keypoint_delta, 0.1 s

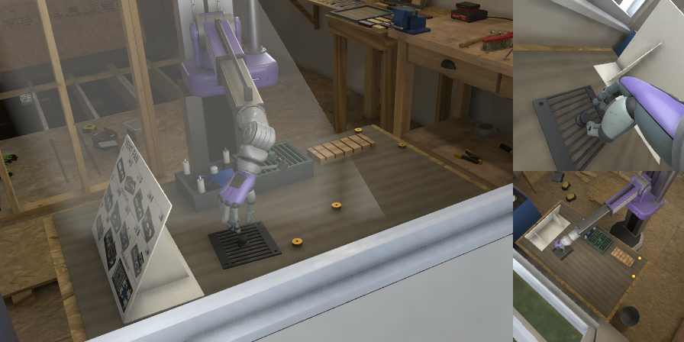R -95 795 1180, -1 100 0, -63 0 -77, 34, tips 15 23 122, 24 73 123, 6 73 123, -9 32 78, -18 32 70. Base. Camera 870, -3 48 88, 100 7 0

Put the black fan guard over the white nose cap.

R500504500497500497503500504t500500500m500501500r500500499l501501501
